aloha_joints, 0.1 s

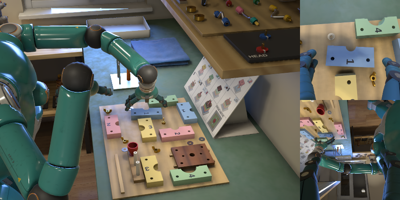R joints 41 67 39 128 132 -101 -105, 302 -243 332, 8 76 -64, -100 10 -1, 126, tips 0 -75 146, 12 74 147, -12 74 147. L joints 111 23 -87 66 -102 102 55, 564 62 67, 9 48 -87, 98 -20 0, 126, tips 0 80 142, 12 -79 144, -12 -79 144. Torso joints 416. Base. Camera 255 -1190 877, 22 83 -52, 97 -25 0
[1.936, 0.405, -1.521, 1.157, -1.773, 1.776, 0.956, 1.00, 0.000, 0.080, 0.142, 0.012, -0.079, 0.144, -0.012, -0.079, 0.144, 0.719, 1.163, 0.684, 2.232, 2.297, -1.771, -1.835, 1.00, 0.000, -0.075, 0.146, 0.012, 0.074, 0.147, -0.012, 0.074, 0.147, 0.416, 0.000, 0.000, 0.000]

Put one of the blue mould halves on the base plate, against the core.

[1.931, 0.404, -1.522, 1.156, -1.776, 1.771, 0.957, 1.00, 0.000, 0.081, 0.142, 0.012, -0.079, 0.143, -0.012, -0.079, 0.144, 0.719, 1.163, 0.684, 2.232, 2.297, -1.771, -1.835, 1.00, 0.000, -0.075, 0.146, 0.012, 0.074, 0.147, -0.012, 0.074, 0.147, 0.416, 0.000, 0.000, 0.000]
